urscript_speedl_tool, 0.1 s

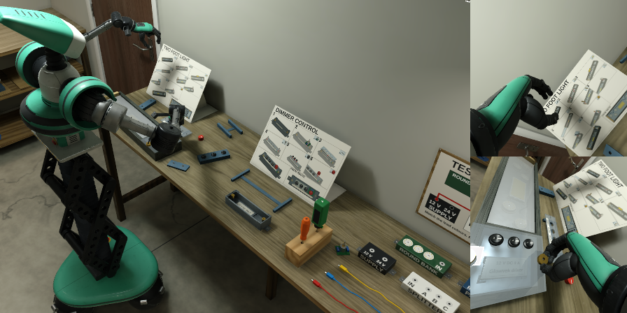R -278 1283 1796, 0 100 0, -21 0 98, 11, tips 17 32 124, 23 63 126, 6 52 122, -10 43 56, -22 42 51. L -405 983 2158, 25 94 25, -88 32 -34, 40, tips 15 -19 124, 23 -74 125, 6 -74 126, -10 -40 66, -22 -39 60. Base. Camera 2232, 1 62 78, 100 -2 0

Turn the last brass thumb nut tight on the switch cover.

speedl(in_tool([0.000, 0.000, 0.000, -0.01, 0.03, 0.02]), a=5) # right
rq_move(254) # right
set_thumb([0.000, 0.000, 0.000]) # right
set_index([0.002, 0.012, 0.010]) # right
set_middle([-0.005, -0.018, -0.017]) # right
set_ring([0.000, 0.000, 0.000]) # right
set_little([0.000, 0.000, 0.000]) # right
speedl(in_tool([0.000, 0.000, 0.000, 0.00, 0.00, 0.00]), a=5) # left
rq_move(149) # left
set_thumb([0.000, 0.000, 0.000]) # left
set_index([0.000, 0.000, 0.000]) # left
set_middle([0.000, 0.000, 0.000]) # left
set_ring([0.000, 0.000, 0.000]) # left
set_little([0.000, 0.000, 0.000]) # left
set_base([0.000, 0.000, 0.00])
